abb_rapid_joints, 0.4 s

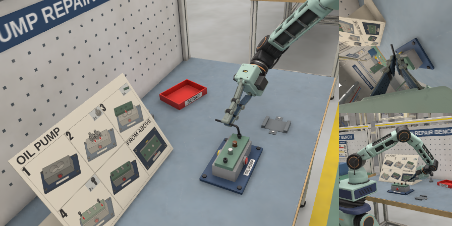R joints 60 59 27 89 29 70 -33, 488 -128 103, 18 84 -51, -33 -44 -84, 5. Torso joints 359. Base. Camera 194 620 702, 47 -68 -57, -86 -50 -11
MoveAbsJ [60.3,59.2,27.0,89.1,29.3,69.9,-32.7], vmax, fine, tool0;
g_MoveTo 5.3;
Set_torso [359.4];
Set_base [0.0,0.0,0.0];

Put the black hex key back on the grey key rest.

MoveAbsJ [65.2,57.0,30.4,95.1,31.0,64.9,-42.8], vmax, fine, tool0;
g_MoveTo 0.0;
